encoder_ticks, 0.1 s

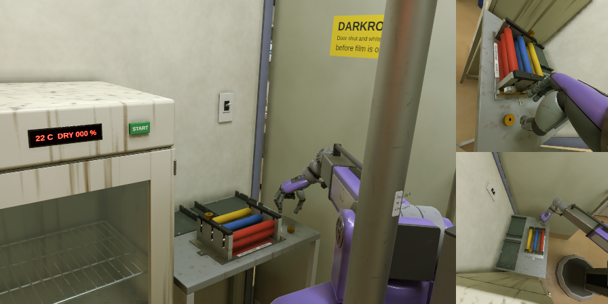R joints 33 85 191 40 -82 -100, 679 -273 89, 13 -4 -99, 51 86 3, 41, tips 15 19 122, 23 75 123, 6 75 123, -8 31 78, -18 32 70. Torso joints 695. Base. Camera -357 568 652, 84 -47 -26, -48 -88 5
2427,3019,191,2498,1116,915,41,15,19,122,23,75,123,6,75,123,-8,31,78,-18,32,70,695,0,0,2048

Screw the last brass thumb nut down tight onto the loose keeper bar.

2422,3017,240,2451,963,756,41,15,20,122,23,75,123,6,75,123,-8,31,77,-18,32,70,695,0,0,2048
